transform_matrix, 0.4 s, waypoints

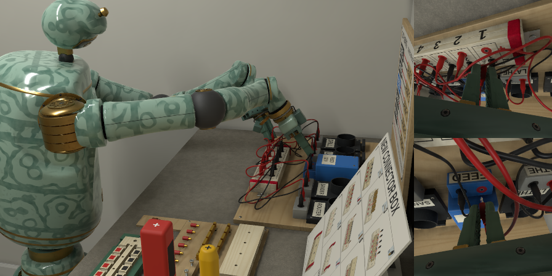R 738 -109 83, 54 -20 -82, 33 94 -1, 9. L 673 23 86, 25 -52 -82, 90 43 0, 9. Base. Camera 145 -1359 625, 22 91 -34, 97 -24 -3
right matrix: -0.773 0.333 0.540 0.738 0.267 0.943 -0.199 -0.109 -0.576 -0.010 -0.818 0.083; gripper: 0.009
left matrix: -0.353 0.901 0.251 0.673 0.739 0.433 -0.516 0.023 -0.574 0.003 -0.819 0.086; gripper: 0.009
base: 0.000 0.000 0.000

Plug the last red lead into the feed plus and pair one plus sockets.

right matrix: -0.773 0.333 0.541 0.740 0.264 0.943 -0.203 -0.108 -0.577 -0.015 -0.816 0.075; gripper: 0.000
left matrix: -0.353 0.901 0.251 0.673 0.739 0.433 -0.517 0.024 -0.574 0.003 -0.819 0.077; gripper: 0.000
base: 0.000 0.000 0.001
